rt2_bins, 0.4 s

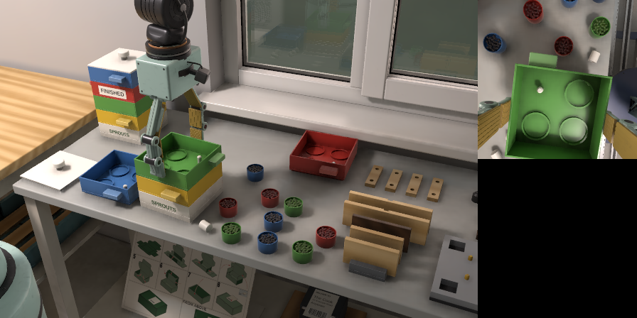R 531 -119 123, 0 1 -100, -100 6 0, 139. Base. Camera -321 -714 739, 76 39 -52, 44 -90 -3

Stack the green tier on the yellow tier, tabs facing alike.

0 128 128 128 127 127 128 38 128 128 128
